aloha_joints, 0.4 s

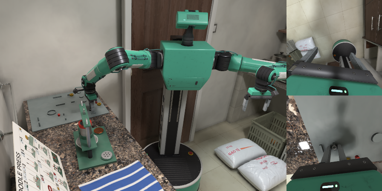R joints 111 25 112 123 89 53 -81, 170 -625 27, -1 0 -100, -90 -44 1, 24. L joints 84 68 -72 126 96 -101 58, 448 317 188, 0 0 -100, 0 -100 0, 110. Torso joints 684. Base. Camera 1448 -392 814, -88 7 -47, 7 100 3
[1.470, 1.190, -1.260, 2.199, 1.669, -1.768, 1.015, 1.00, 1.943, 0.443, 1.955, 2.155, 1.559, 0.931, -1.414, 0.22, 0.684, 0.000, 0.000, 0.000]

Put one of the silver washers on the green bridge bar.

[1.470, 1.190, -1.260, 2.199, 1.669, -1.768, 1.015, 1.00, 1.946, 0.448, 1.955, 2.156, 1.567, 0.932, -1.425, 0.16, 0.684, 0.000, 0.000, 0.000]
